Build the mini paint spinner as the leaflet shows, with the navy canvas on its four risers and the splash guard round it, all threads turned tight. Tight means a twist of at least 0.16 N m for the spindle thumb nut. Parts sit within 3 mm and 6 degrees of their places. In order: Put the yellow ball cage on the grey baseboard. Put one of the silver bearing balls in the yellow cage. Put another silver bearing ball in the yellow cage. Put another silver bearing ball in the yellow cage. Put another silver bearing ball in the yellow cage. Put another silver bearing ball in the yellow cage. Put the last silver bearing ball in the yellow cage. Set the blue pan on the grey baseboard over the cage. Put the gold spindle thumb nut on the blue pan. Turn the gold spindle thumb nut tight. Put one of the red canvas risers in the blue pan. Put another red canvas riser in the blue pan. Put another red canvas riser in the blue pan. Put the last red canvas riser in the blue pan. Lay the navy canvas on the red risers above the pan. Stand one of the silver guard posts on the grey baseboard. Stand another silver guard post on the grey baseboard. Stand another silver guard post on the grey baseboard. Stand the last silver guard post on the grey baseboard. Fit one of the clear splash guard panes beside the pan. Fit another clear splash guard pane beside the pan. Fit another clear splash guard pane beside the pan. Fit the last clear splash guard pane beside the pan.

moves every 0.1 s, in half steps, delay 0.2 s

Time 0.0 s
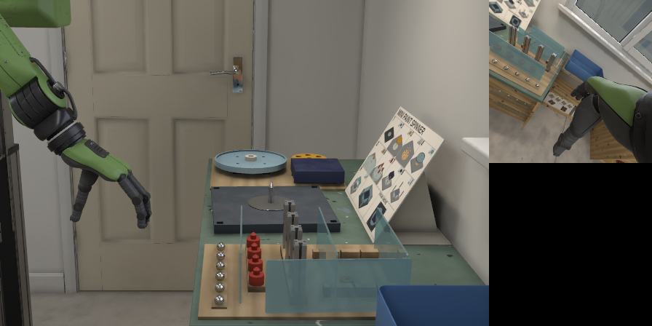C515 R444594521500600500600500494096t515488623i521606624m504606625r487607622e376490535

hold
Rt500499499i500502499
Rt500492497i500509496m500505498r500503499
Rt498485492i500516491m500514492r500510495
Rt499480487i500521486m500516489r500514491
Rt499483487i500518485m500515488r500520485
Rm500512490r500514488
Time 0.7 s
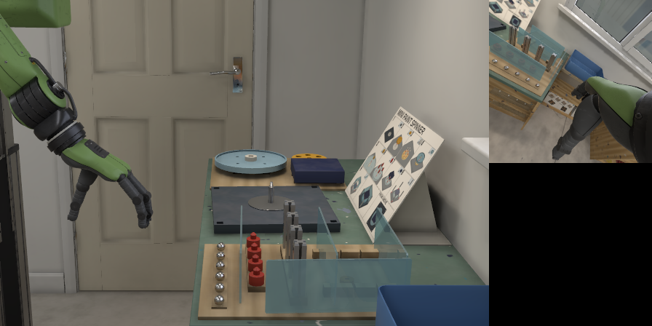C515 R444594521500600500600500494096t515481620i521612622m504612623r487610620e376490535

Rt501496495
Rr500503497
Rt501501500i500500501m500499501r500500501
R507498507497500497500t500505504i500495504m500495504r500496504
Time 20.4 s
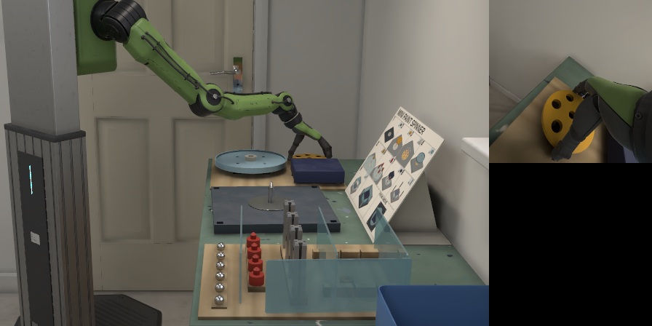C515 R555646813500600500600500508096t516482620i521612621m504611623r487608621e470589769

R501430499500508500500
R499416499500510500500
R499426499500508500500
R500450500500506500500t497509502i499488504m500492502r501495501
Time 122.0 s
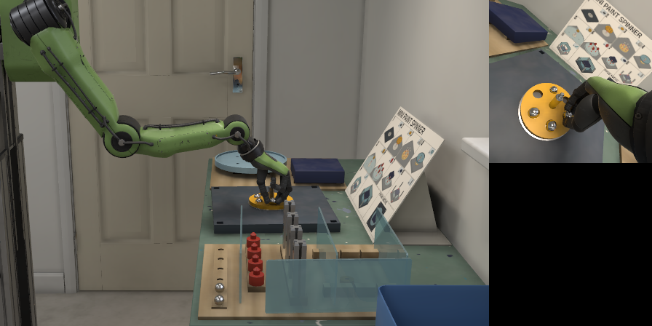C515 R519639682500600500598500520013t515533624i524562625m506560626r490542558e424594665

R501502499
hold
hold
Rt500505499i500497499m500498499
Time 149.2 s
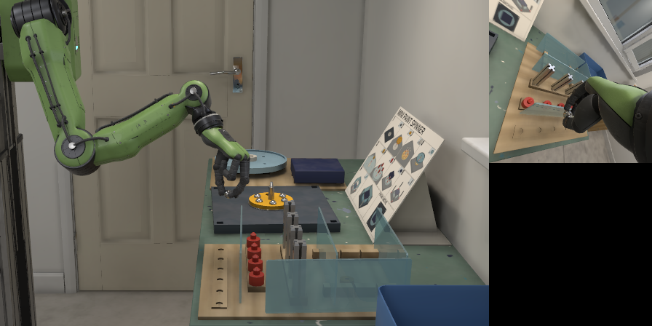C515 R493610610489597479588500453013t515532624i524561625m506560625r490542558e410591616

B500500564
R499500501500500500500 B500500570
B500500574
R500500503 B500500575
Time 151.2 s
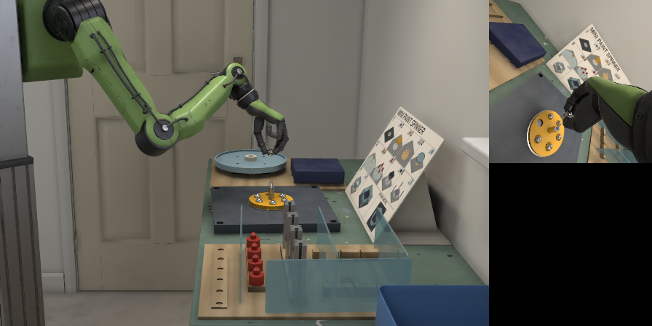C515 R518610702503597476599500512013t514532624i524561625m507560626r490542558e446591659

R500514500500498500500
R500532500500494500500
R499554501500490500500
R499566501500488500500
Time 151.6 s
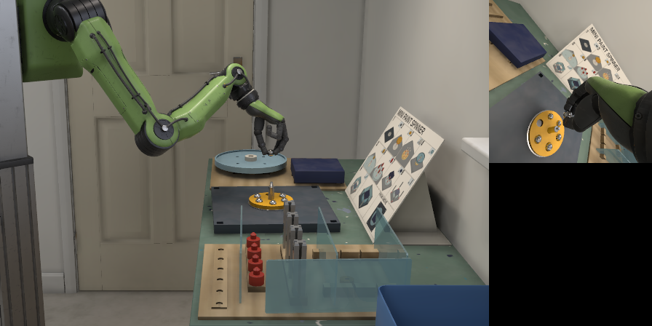C515 R518610702503597476599500512013t514532625i524561625m507560626r490542558e446591659

R499570501500486500500
R499564501501488499500
R499550501501490499500
R499534501500492500500
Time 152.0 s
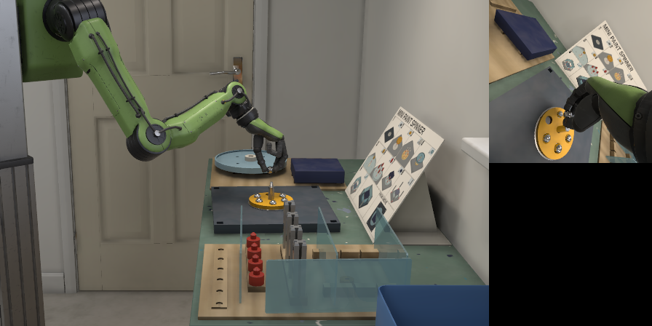C515 R518624702505597476598500521013t514532625i524561625m507560626r490542558e440594657

R499516501t501507498m499496499
hold
R500500500
hold
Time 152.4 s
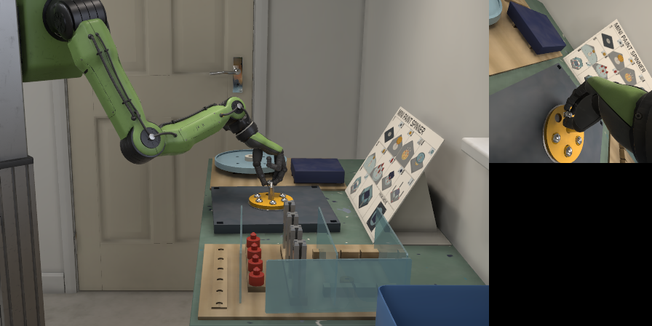C515 R518632702506597476596500526013t514532625i524561625m507560626r490542558e437596657

hold
hold
R499512501500498500500
R499526501500496500500
R499530501500494500500
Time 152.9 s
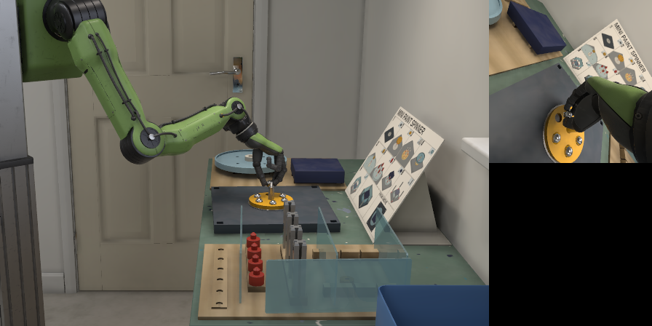C515 R518633702506597477596500527013t515532624i524561625m506560626r490542558e437596656

R499524501
R499512501
hold
R500502500500500500500
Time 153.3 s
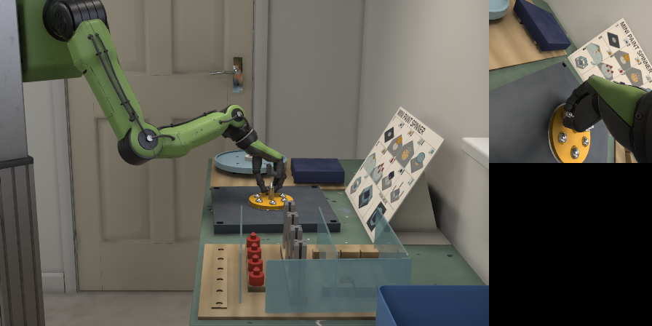C515 R517638702507597477595500530013t515532624i524561625m506560626r490542558e436596657

hold
Rt501505498i499497499m500498498
R500502500t500502500i500499500m500499500
Rt500499500i500501500m500501500
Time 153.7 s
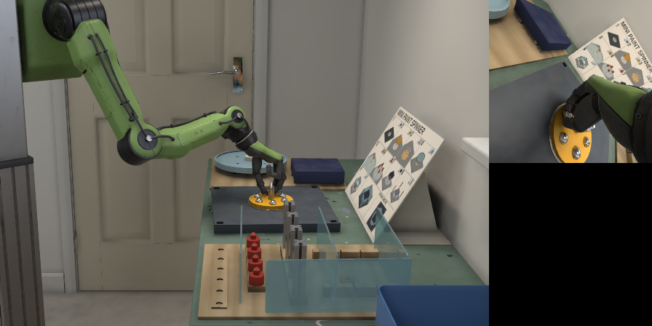C515 R517638702507597477595500530013t515532625i524561625m506560626r490542558e436596657

Rt500498500i500503500m500503500
Rt500497500i500504500m500504500
Rt500496500i500506500m500505500
Rt500496500i500509501m500506500r500499504
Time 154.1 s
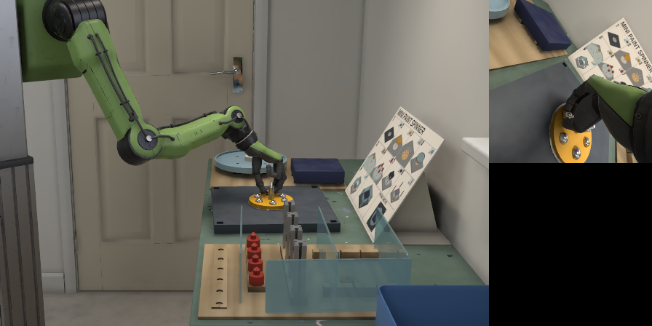C515 R517638702507597477595500530016t514530625i524561625m506561626r490542558e436596657

Rt501497500i500509501r500499505
Ri500508501r500499505
Rr500499504
Rr500499503
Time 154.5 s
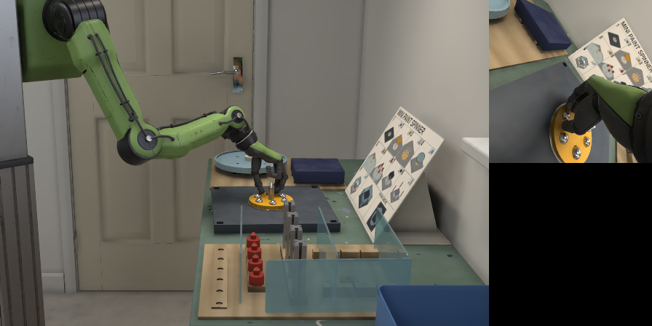C515 R517638702507597477595500530026t514526625i523567625m506567626r490541561e436596657

hold
hold
Ri501502501r500500501
R500500500t500497500i501506501m500503500
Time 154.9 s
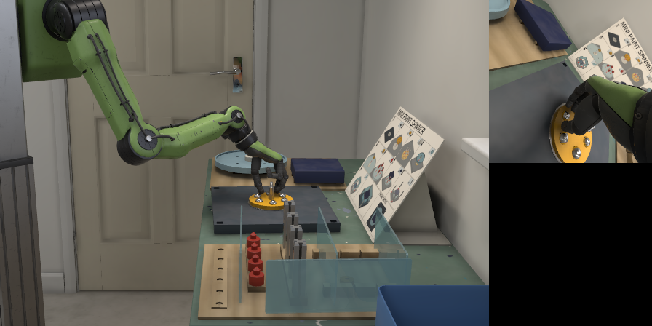C515 R517638702507597477595500530029t515525625i523570625m506568626r490540565e436596657

R501484501500502500500t500488500i501515500m500512500
R501464501500506500500t500487500i501518499m500513500
R501452510500506500500i500507499
R499456520i499498500
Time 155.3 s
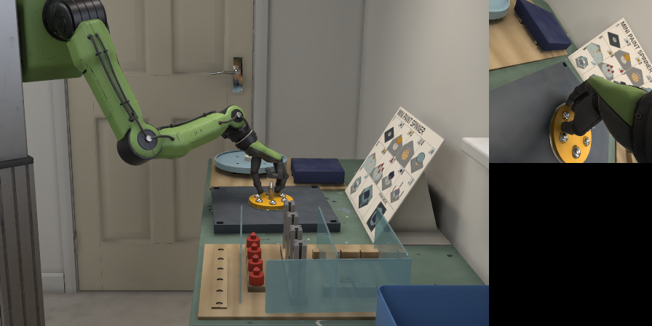C515 R517637702507597477596500529038t515522625i524577626m506572626r490540566e436596657

R495468539503494500500
R491480559504486502500
R488490580505478503500i500499500
R487494597507474502500
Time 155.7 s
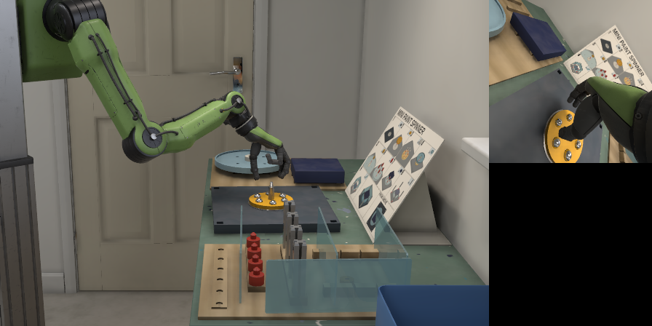C515 R517628707507597478596500529055t515512625i524582626m506582626r490540566e438596660

R487496605508474503500
R485498607507474505500
R484498608507476505500
R485498607508478503500
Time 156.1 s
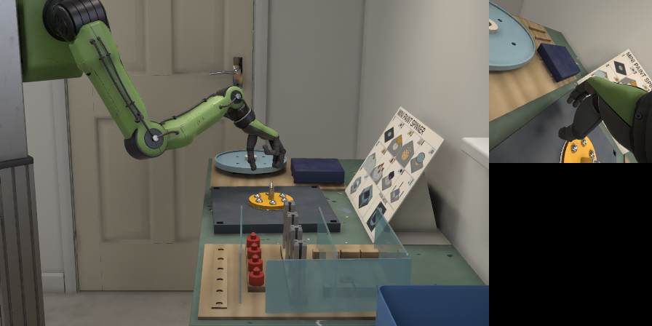C515 R515627723508598483590500543055t515512625i523581626m506582626r490540566e437598674

R485498607508478503500
R485500607507478505500
R484500605507480505500
R485502607507482505500
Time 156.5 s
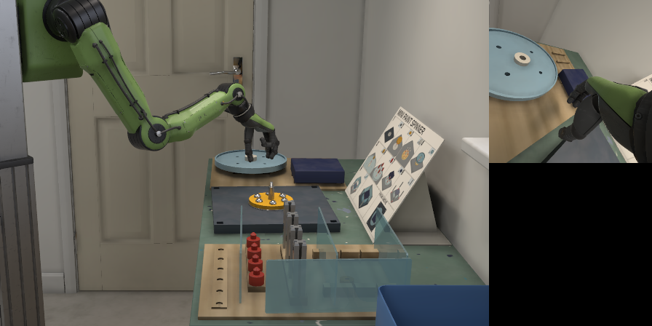C515 R512626750507599490580500560055t515512625i523581626m506582626r490540566e437596692

R485502607507484505500
R485502607507486505500
R486502601505488506500
R487504594505488506500
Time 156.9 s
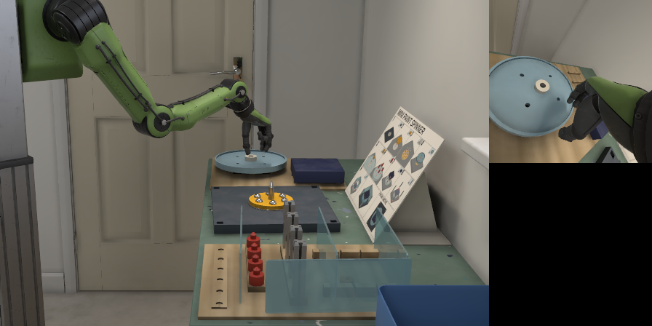C515 R509627773504600496571500571055t515512625i523581626m506582626r490540566e438590708

R489504572505492503500
R490504549504496502500
R494502524
R497500508
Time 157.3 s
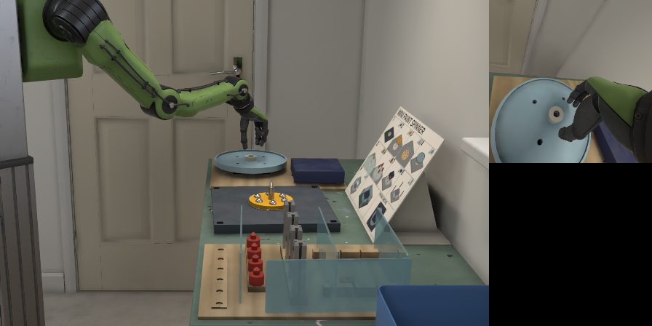C515 R506628791500600499565501576055t515512625i523581626m506582626r490540566e441580721

R499500501500500500500
hold
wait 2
R499516499
R499532499
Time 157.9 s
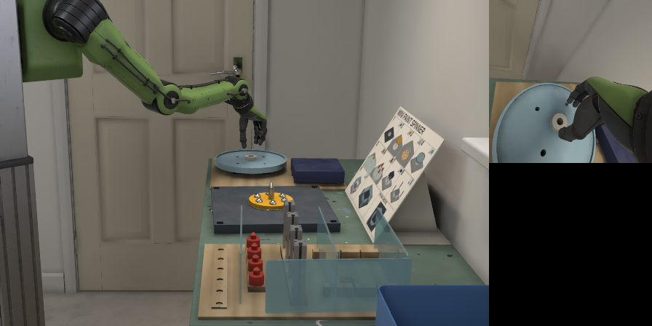C515 R505628796500600500564500577055t515512625i523581626m506582626r490540566e441578723

R499542499
R499544499
R500536497
R501524499501500499500
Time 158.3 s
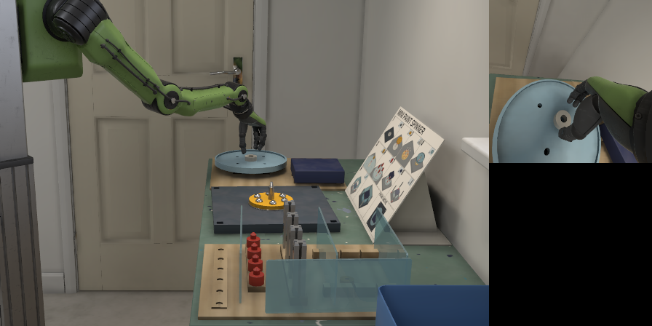C515 R505634795500600500564500577055t515512625i523581626m506582626r490540566e441578723

R500512500
hold
Rt500501500
hold
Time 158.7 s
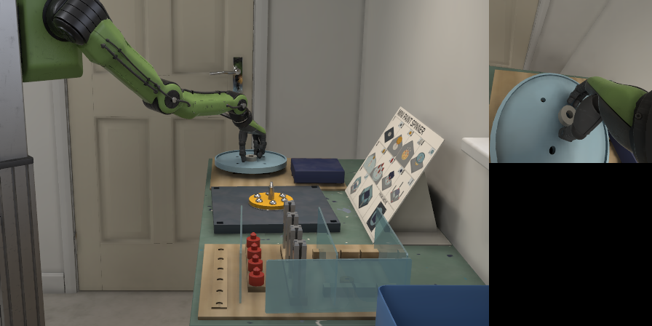C515 R505639795500600500564500577055t515512625i523581626m506582626r490540566e442578723

Rt500504500i500496500m500495500
Rt500505500i500495500
Ri500495500m500495500
Rt500505500i500495500m500494500
Ri500495500m500494500
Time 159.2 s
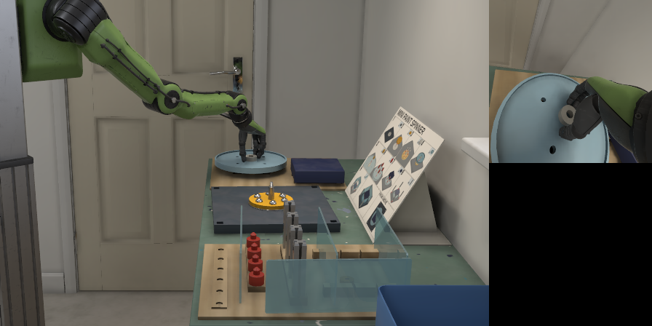C515 R505639795501600500564499577050t515514625i523578626m506578626r490540566e442578723

Rt500505500i500495500m500494500
R501502501t500505500i500494500m500494500
Rt500505500i500494500m500497500
Rt500506500i500497500m500500499
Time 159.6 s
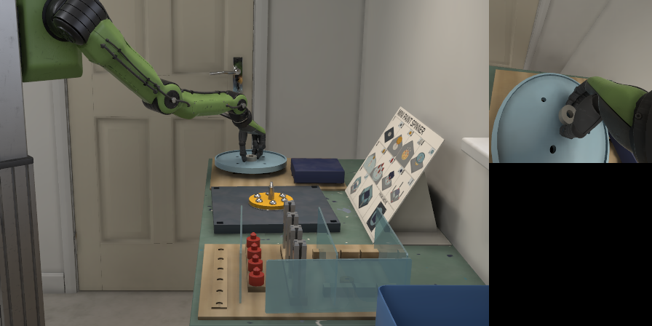C515 R505639795500600500564500577040t515517625i524572626m506572626r490540566e442578723

Rt500506499i500500499
Rt500507499
Ri500495499m500497499
Rt501516497i499488498m500491498r500500498
Rt503526493i498484497m500486496r500500497
Rt503530490i498483495m500486495
Rr500500497
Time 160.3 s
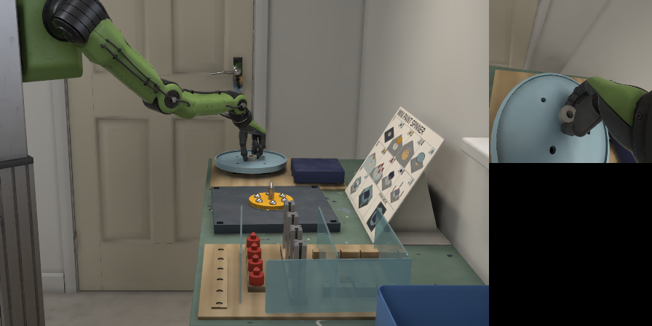C515 R505639795500600500564500577032t515522625i524569625m506569625r490540565e442578723

Rr500500497
hold
Rt504529491r500500497
R500498500
R500484500r500501497
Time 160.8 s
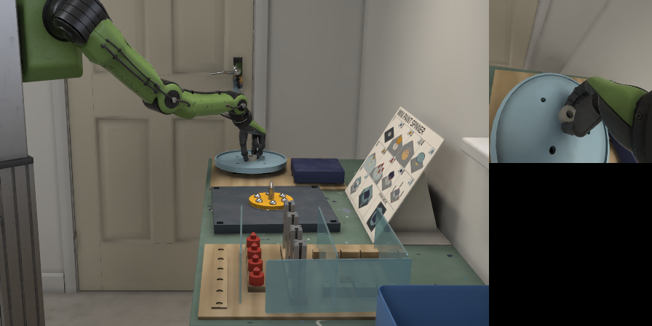C515 R505639795500600500564500577030t514523624i525568625m506569625r490540561e442578723

R501466501t504526492i497485496m499489496
R501440501t504528492i497484496m499488496r500501498
R499424496t504529490i497483495m499487495
R495426486t503529491r499501499
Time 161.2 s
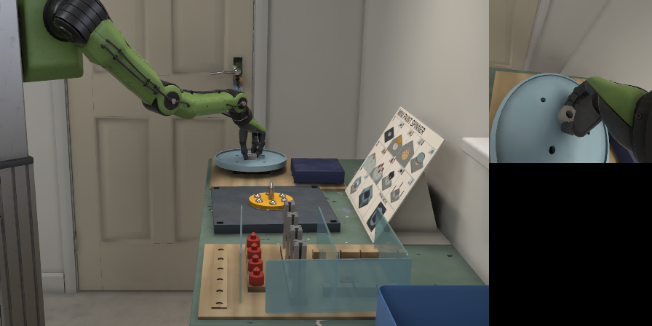C515 R505637795500600500564500577030t515523624i525568625m506569625r490541558e441579722

R493436474500502500500
R491446463
R490450458500504500500
R489464464500504500500
